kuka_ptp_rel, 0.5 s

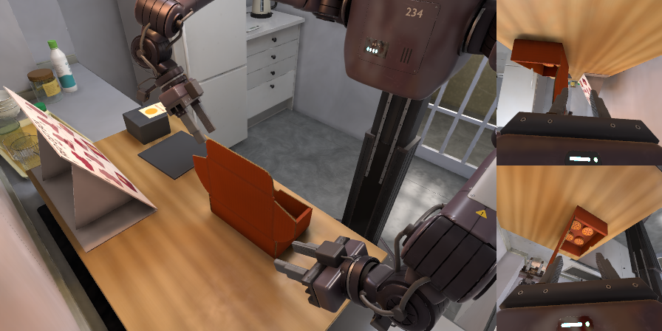R joints 108 37 -116 64 -72 54 -6, 579 -195 306, -15 56 -81, -80 -55 -23, 63. L joints 79 25 -87 32 -67 57 15, 658 131 233, 4 -88 -47, 100 4 0, 42. Torso joints 863. Camera 938 313 711, -54 -55 -64, -71 70 -1

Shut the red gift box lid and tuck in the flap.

R: PTP_REL {A1 -11.44, A2 3.72, A3 16.62, A4 -9.19, A5 1.65, A6 6.67, A7 25.41}
L: PTP_REL {A1 -0.14, A2 -0.04, A3 -0.07, A4 -0.09, A5 0.12, A6 0.07, A7 -0.10}
SET_torso({t1 1.8})
